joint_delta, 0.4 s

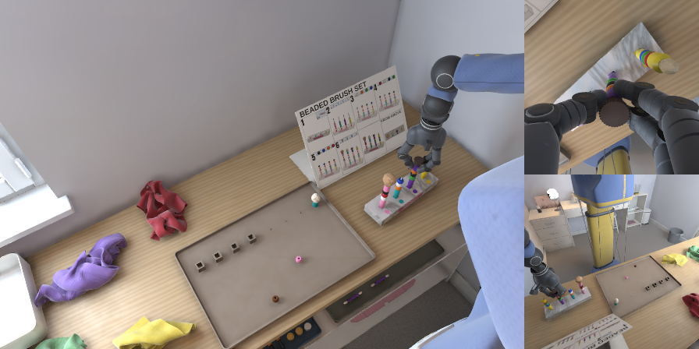R joints 74 85 -96 105 -69 -7 -112, 537 -673 157, 0 0 -100, -75 -66 -1, 4, tips 0 -15 176, 15 11 177, -15 12 177. Torso joints 879. Base. Camera 133 215 1258, 50 -36 -79, -64 -77 -6

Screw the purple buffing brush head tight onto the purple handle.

R489501514499498500945496t500529484i500480490m500479489 B500500500
